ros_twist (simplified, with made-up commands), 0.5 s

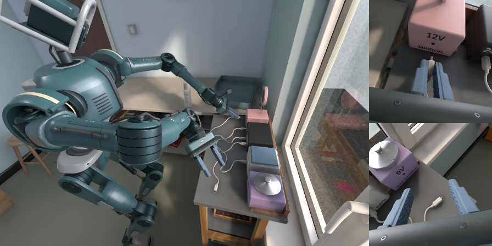R 513 -178 122, 46 -58 -67, -78 -63 0, 60. L 679 252 45, 76 -17 -63, -20 -98 1, 11. Base. Camera 472 -572 620, -9 80 -59, 99 4 -10

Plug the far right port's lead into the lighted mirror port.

right_twist: {linear: {x: 0.000, y: 0.000, z: 0.000}, angular: {x: 0.00, y: 0.00, z: 0.00}}
right_gripper: {position: 0.060}
left_twist: {linear: {x: 0.030, y: -0.004, z: 0.000}, angular: {x: 0.00, y: 0.00, z: 0.00}}
left_gripper: {position: 0.000}
cmd_vel: {linear: {x: 0.000, y: 0.000}, angular: {z: 0.000}}
